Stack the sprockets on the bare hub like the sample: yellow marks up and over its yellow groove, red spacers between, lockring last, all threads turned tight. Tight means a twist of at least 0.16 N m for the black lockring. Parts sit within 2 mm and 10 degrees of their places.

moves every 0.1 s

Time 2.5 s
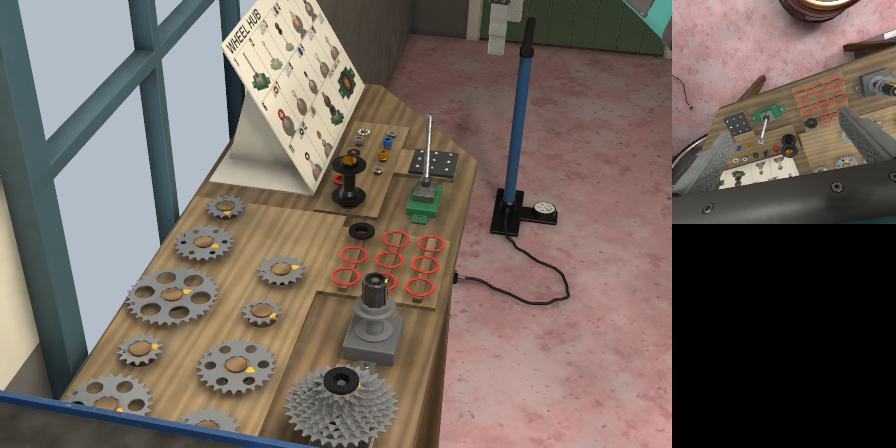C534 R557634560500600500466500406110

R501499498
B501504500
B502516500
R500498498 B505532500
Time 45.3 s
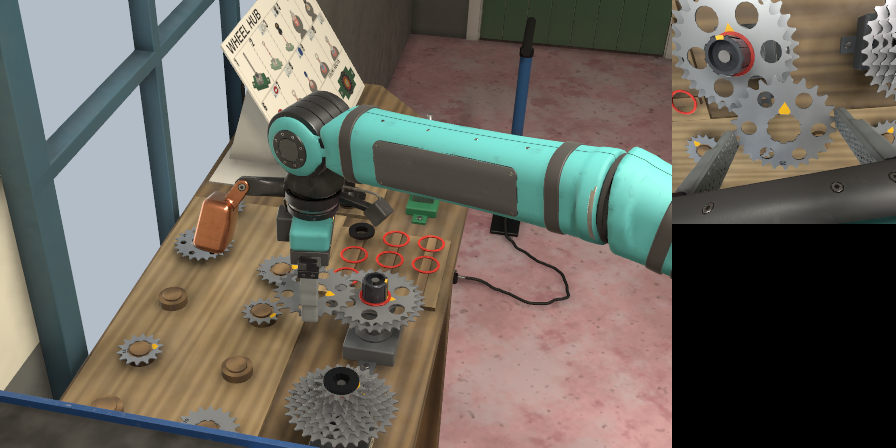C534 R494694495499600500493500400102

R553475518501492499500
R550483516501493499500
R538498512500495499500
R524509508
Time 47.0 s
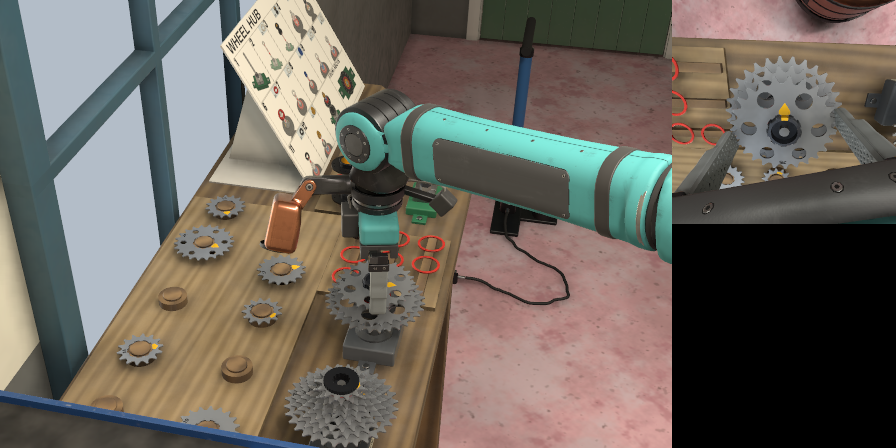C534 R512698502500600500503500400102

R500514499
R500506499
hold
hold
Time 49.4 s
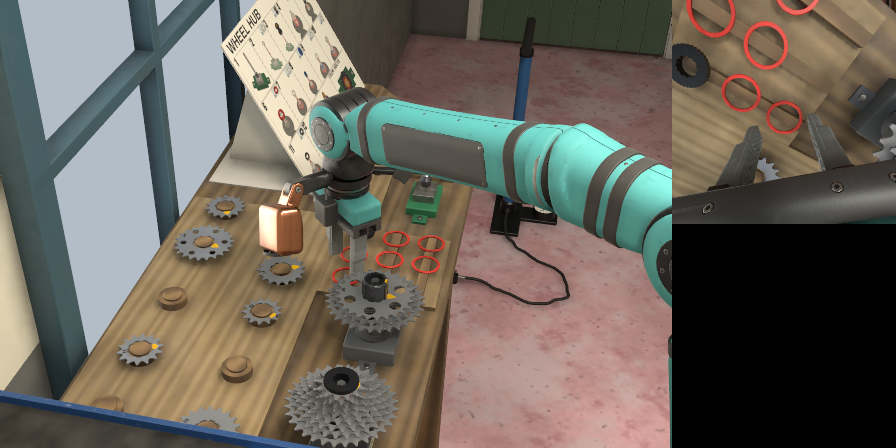C534 R503715535500600500552500415049

hold
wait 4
R500498499
hold
hold
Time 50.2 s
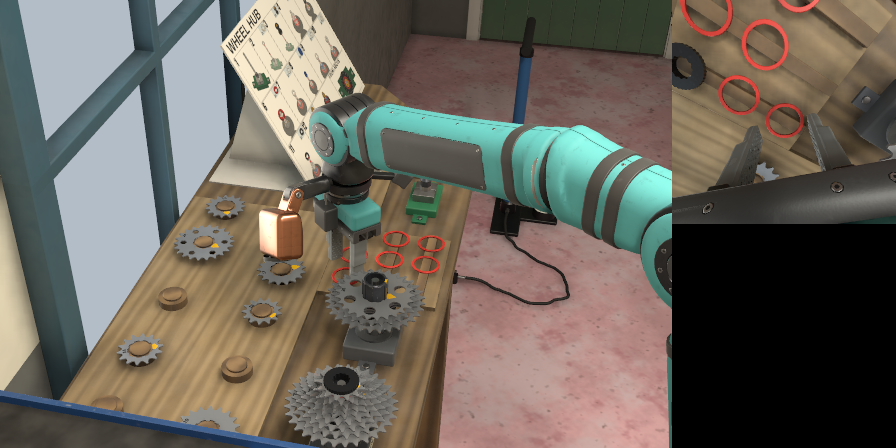C534 R502716535500600500552500415049

R500504498
R500510498
R500511498
R500507498
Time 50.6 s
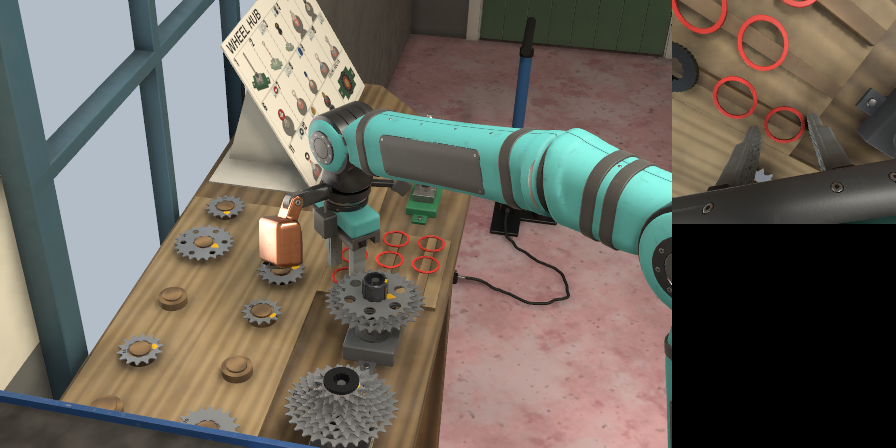C534 R502719535500600500552500415049

hold
R501500499
hold
R501499499500500500481
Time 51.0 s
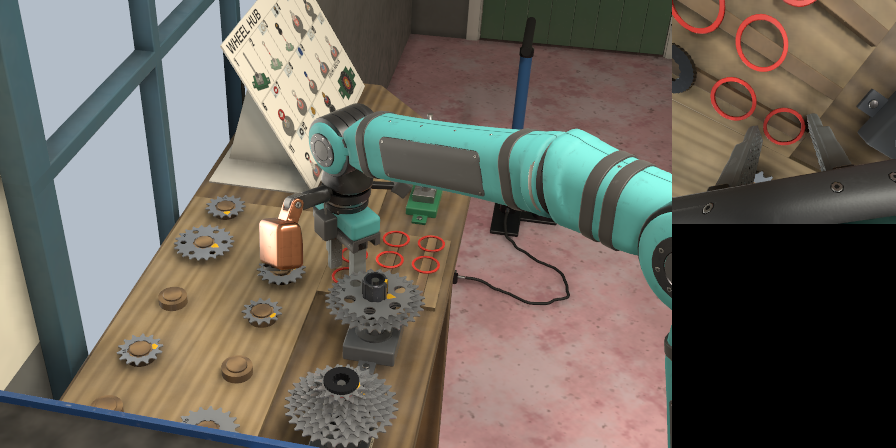C534 R502720535500600500552500415049

hold
hold
hold
hold
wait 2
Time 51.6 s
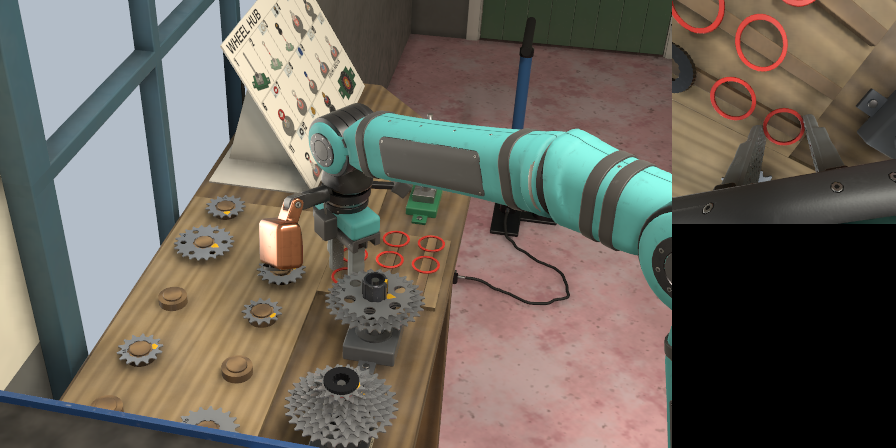C534 R502720534500600500552500415041

R500487498
R501473496
R500514497
hold
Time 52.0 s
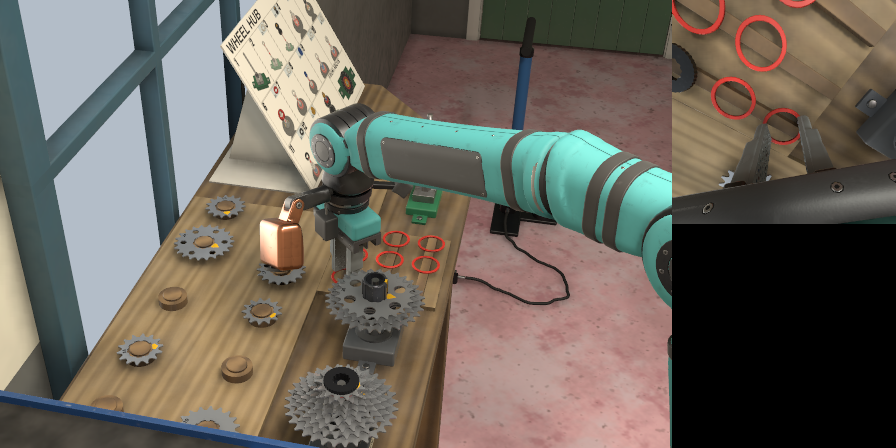C534 R502719534500600501552501415030

hold
hold
hold
R501496499
R501494499500500500519
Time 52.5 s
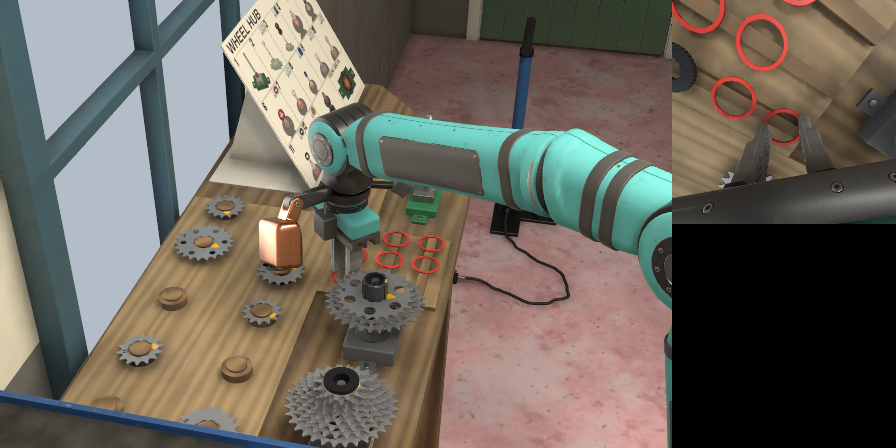C534 R502719534500600500552500415030

R501489499
R500485499
hold
R500494499
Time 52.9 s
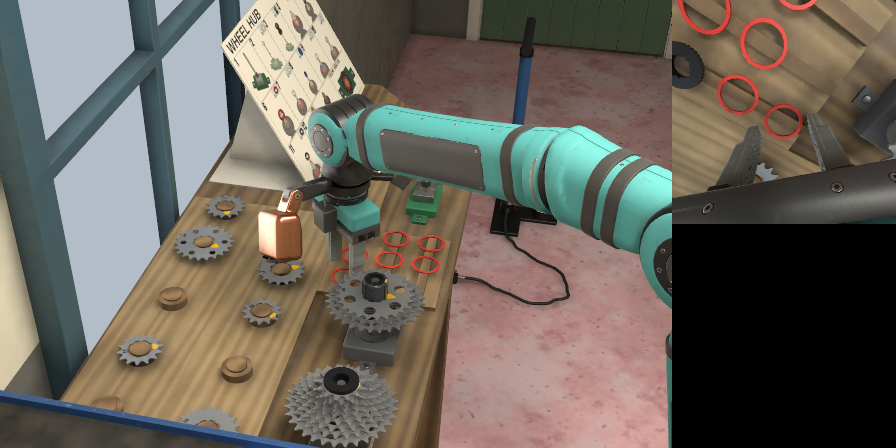C534 R502716534500600500552500415049

hold
hold
hold
R500505499
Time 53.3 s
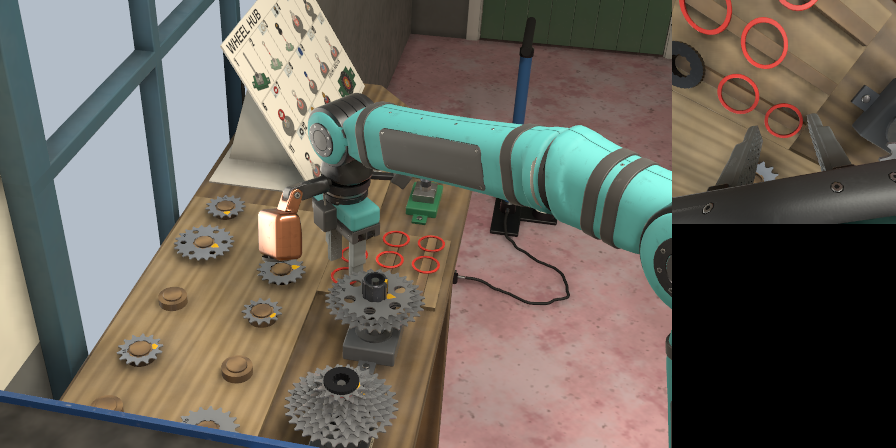C534 R502716534500600500552500415049

R500511499
R500512499
R501507499
R501502498
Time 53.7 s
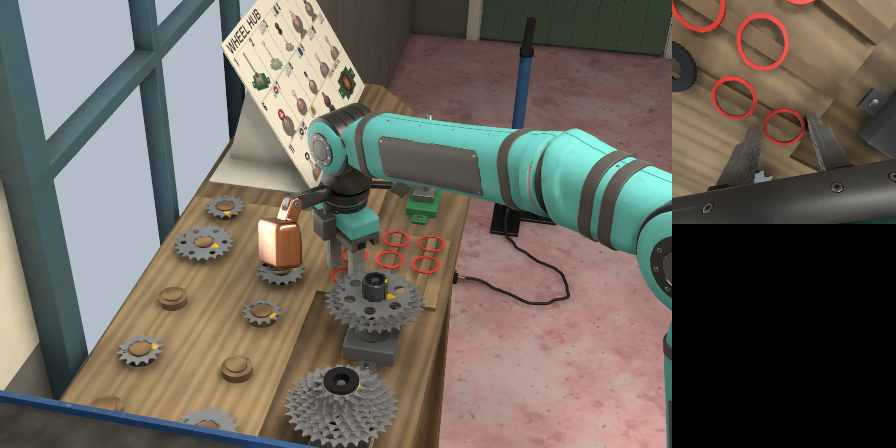C534 R502720535500600500552500415049

hold
hold
R500499499500500500481
hold
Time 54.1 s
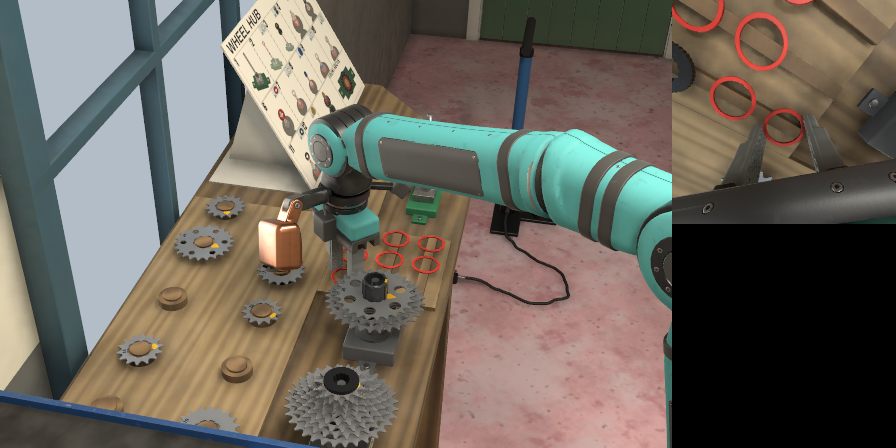C534 R502720534500600500552500415042

hold
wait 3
R501486498500499500500
R502472496500497500500
R504457489501494501500
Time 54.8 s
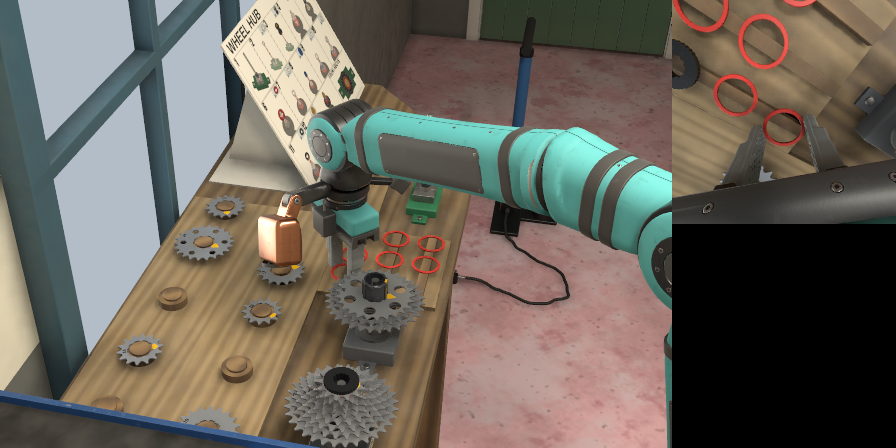C534 R502716534500600500553500415041

R506450481501491501500
R509450470500488500500
R511454462500487499500
R513461454500486499500
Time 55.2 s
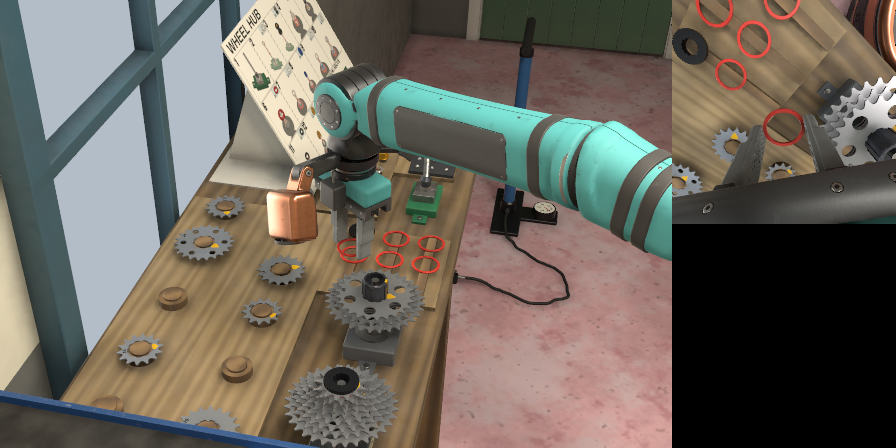C534 R505699525500600500564500423041

R515467450500486500500
R515476450499488500500
R514484453499490500500
R511496463499493500500
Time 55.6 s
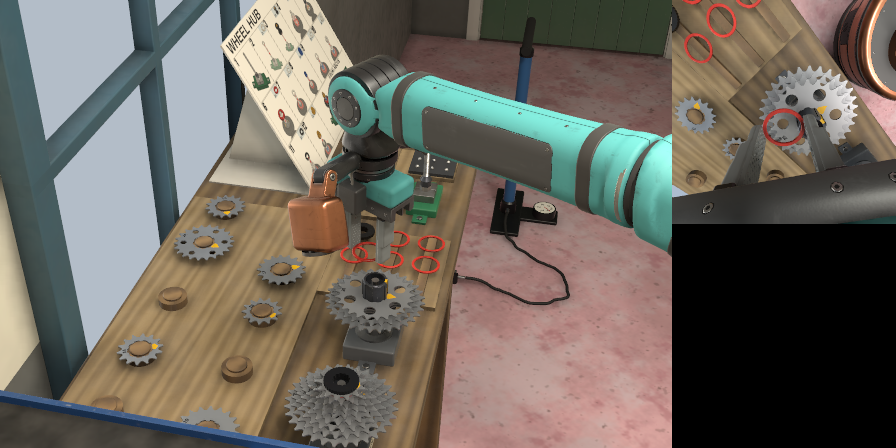C534 R509690510500600500574500433041

R508504474500495500500
R505507487
hold
hold
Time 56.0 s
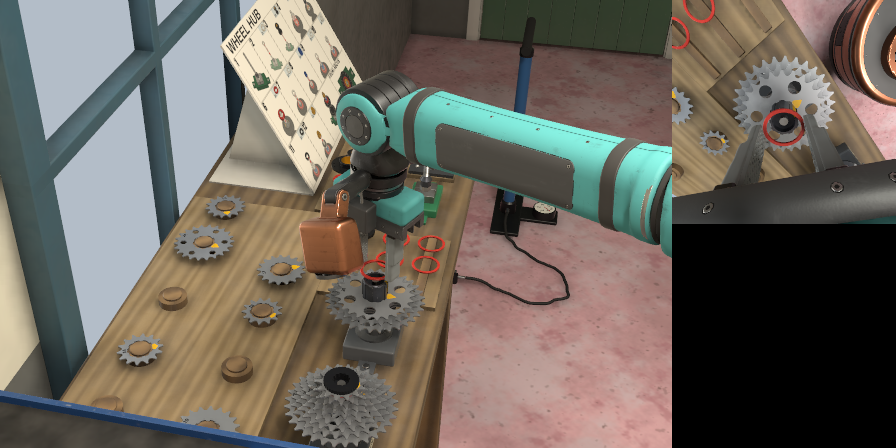C534 R512692501500600500578500437041

hold
R500504499
R500509498
R500511498
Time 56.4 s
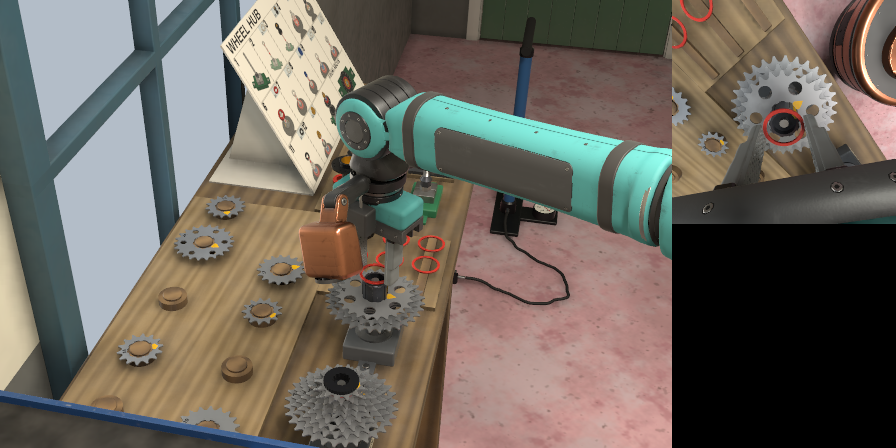C534 R512694501500600500578500437041

R500509499
R501509499
R501511500
R501512499
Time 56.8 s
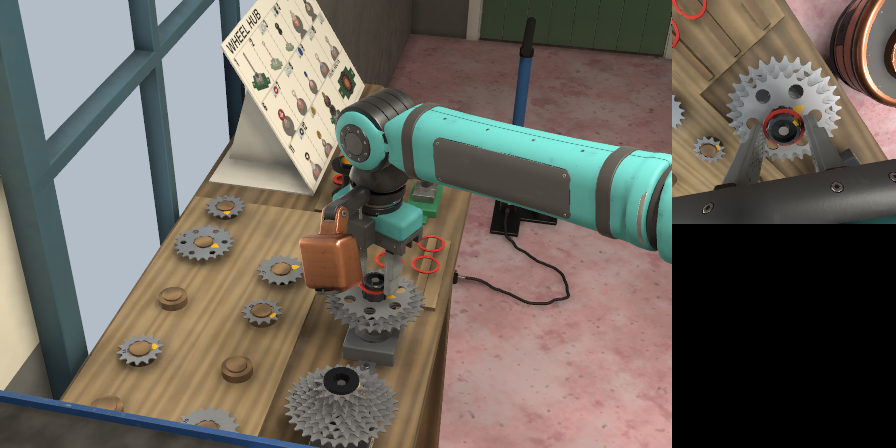C534 R512698501500600500578500437041

R500512499
R500509499
R500506499
hold
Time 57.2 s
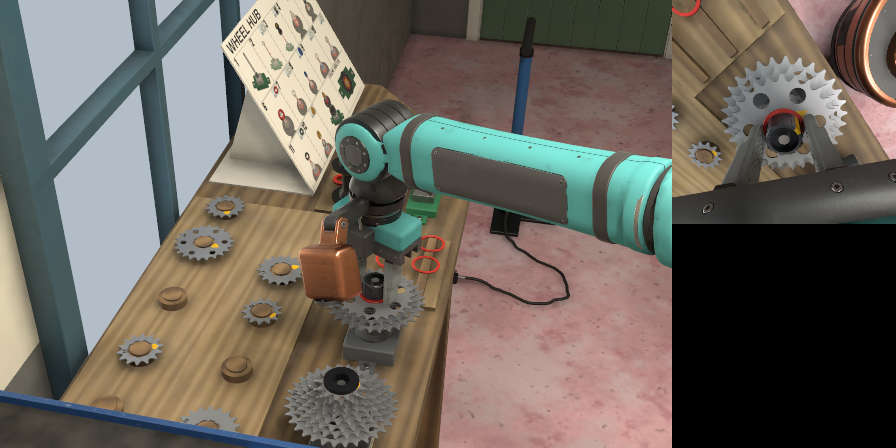C534 R512701501500600500578500437041

hold
hold
R501499499500500500510
R501499499500500500508
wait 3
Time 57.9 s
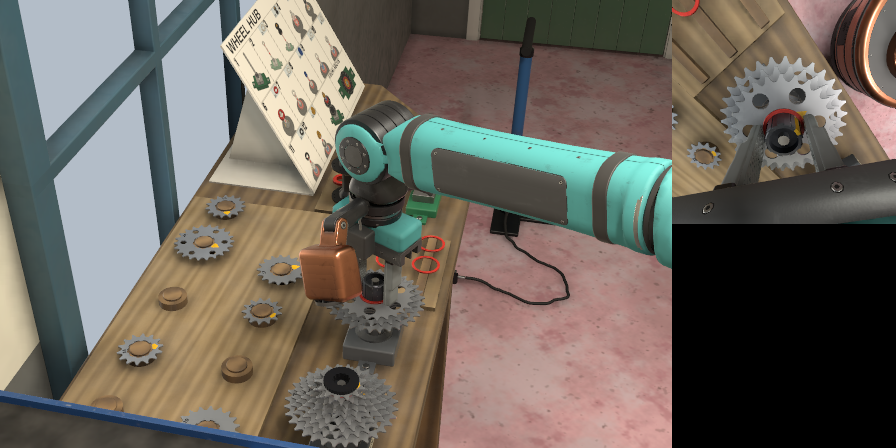C534 R512702501500600500578500437049

hold
R501496499500500500540
R501485499500500500540
R499472501500500500540
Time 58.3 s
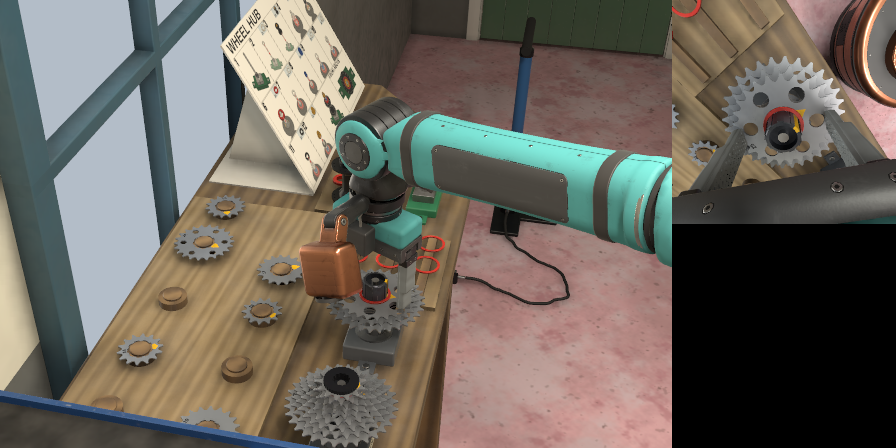C534 R512699501500600500578500437094

R489462508500498500519
R478463518500496500500
R465475529500494500500
R457490536500493500500
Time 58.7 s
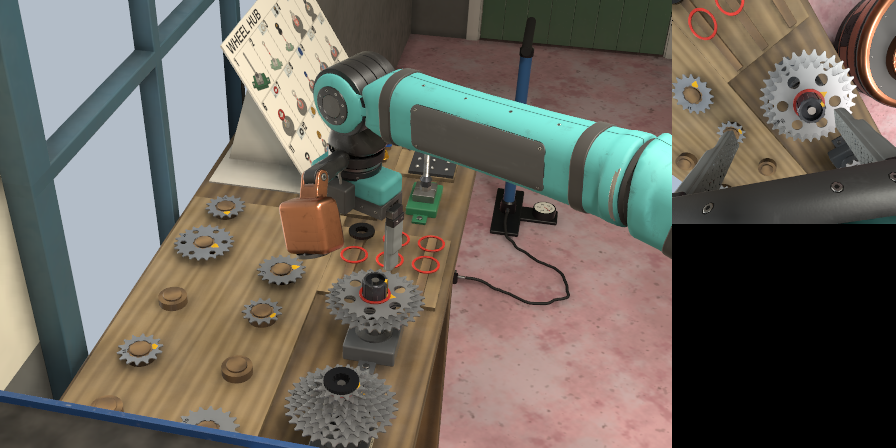C534 R503688508500600500581500442102

R453503539500491500500
R452510540500491500500
R452513540500491501500
R453515539500491501500
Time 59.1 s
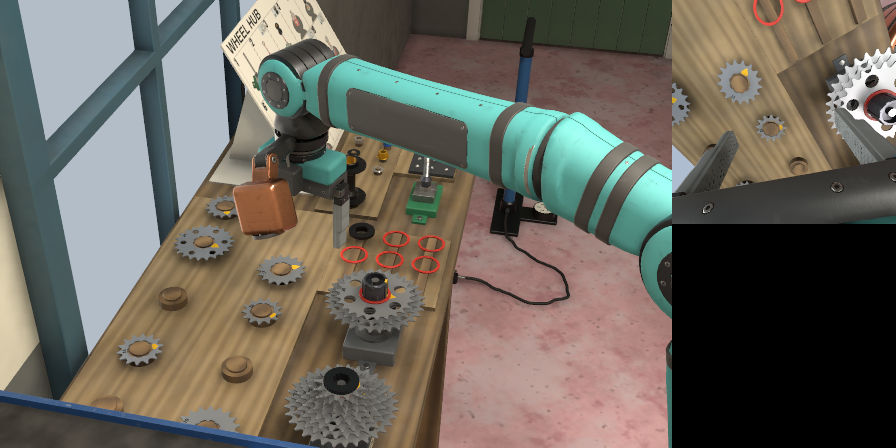C534 R486691523500600499587500451102

R454518539501490501500
R454520538501490500500
R454521537501491500500
R455522537500491500500
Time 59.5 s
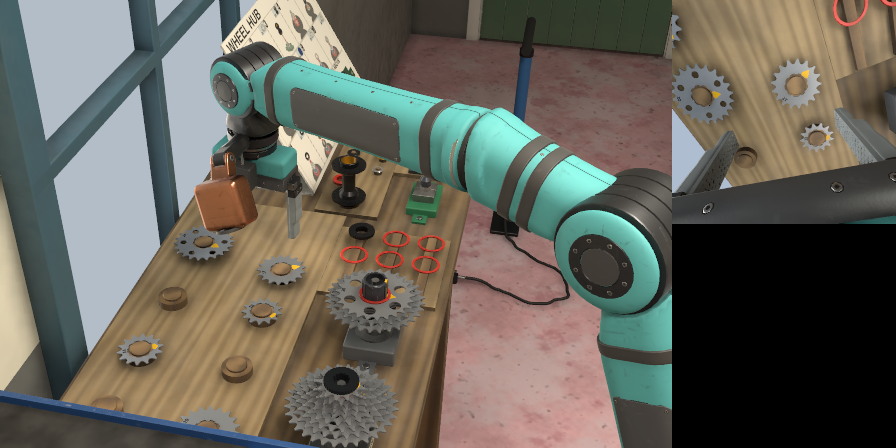C534 R469699537500600500592500462102

R456523536500491501500
R457524536500492501500
R459525533501493501500
R464525529501494500500
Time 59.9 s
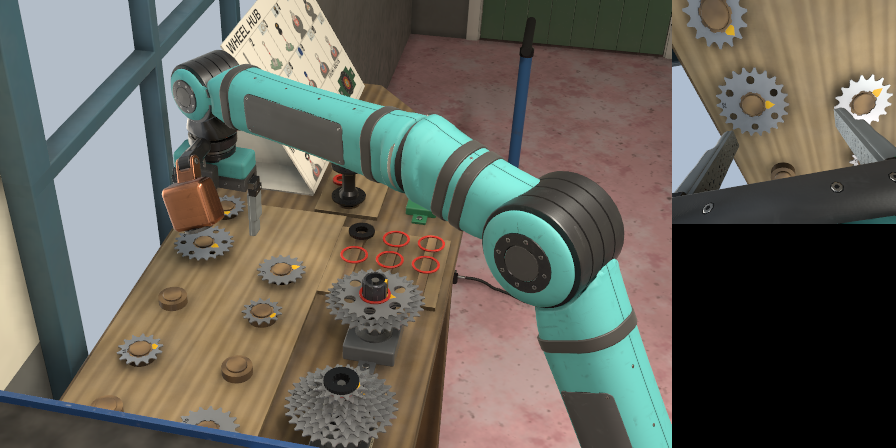C534 R453708550500600499596500471102

R473523521501495500500
R483520514
R492512506
hold
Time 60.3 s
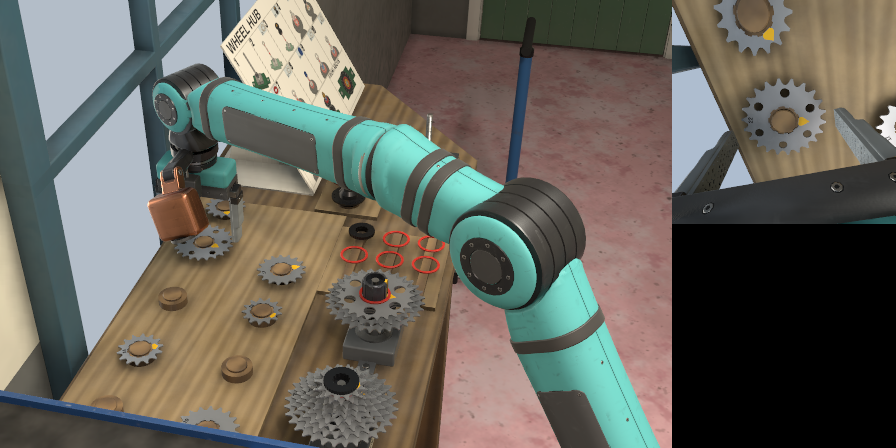C534 R447715556500600500597500475102

R500499499
hold
hold
R501506499
R501511499
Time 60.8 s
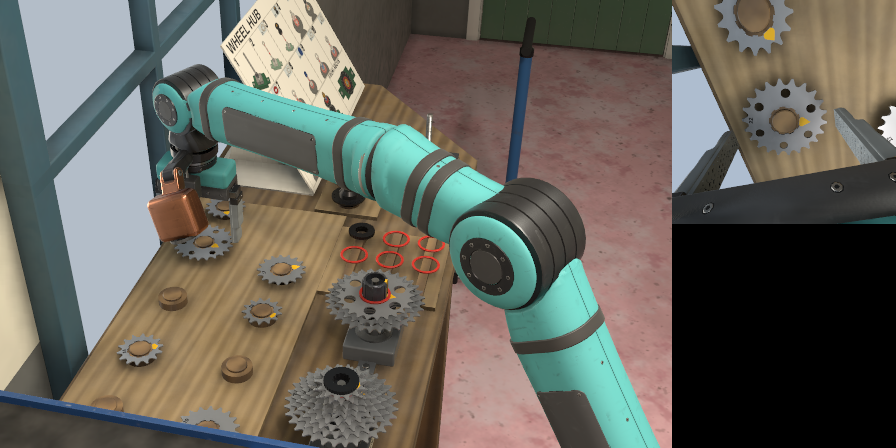C534 R447716556500600500597500474102

R501512499
R501507499
hold
hold
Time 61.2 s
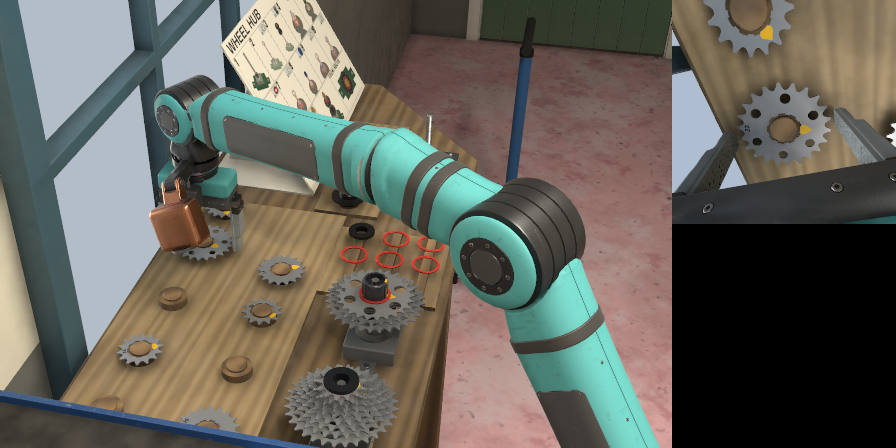C534 R447720556500600500597500474102

hold
R500498499500500500477
hold
hold
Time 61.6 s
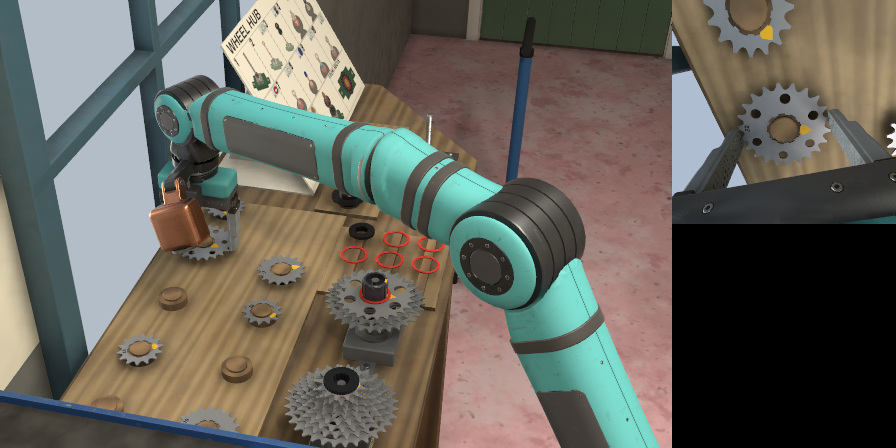C534 R447719556500600500597500474090

hold
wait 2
R501492499
R503485497
R512477489500499500500
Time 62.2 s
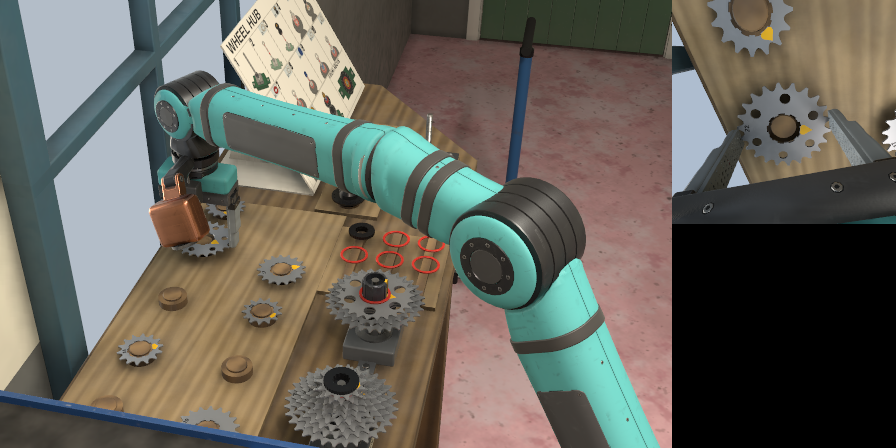C534 R447717555500600500597500474090

R523474480500497500500
R534473470500496501500
R541474465500495500500
R545476462500495500500
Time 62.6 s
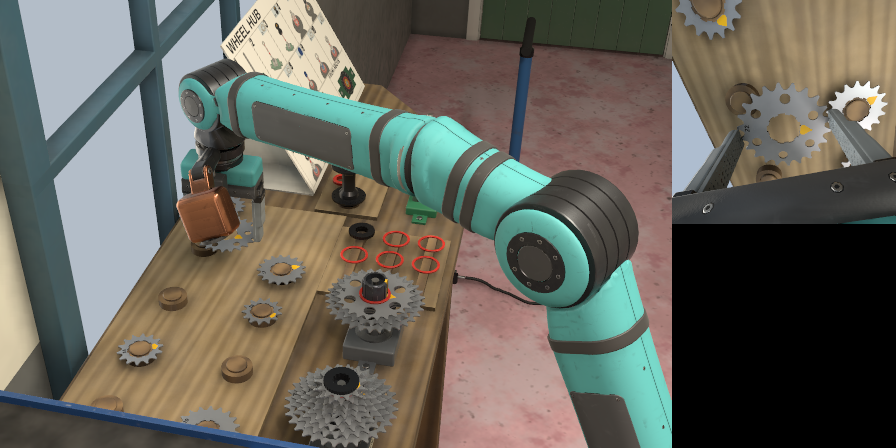C534 R459708545499600500598501479090

R546477462500494499500
R546479461500494500500
R546480461500494500500
R546480461500494500500
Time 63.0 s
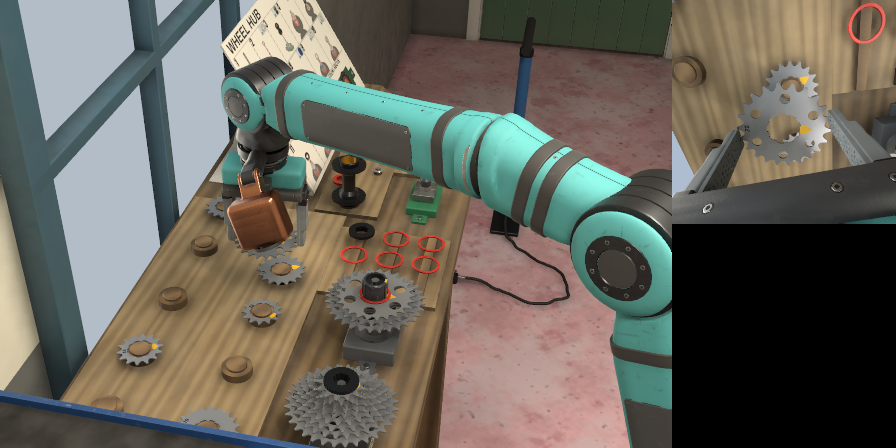C534 R476701531499600500599501487090

R546480461500494500500
R546481461500494499500
R546482460500494499500
R546483460500494499500
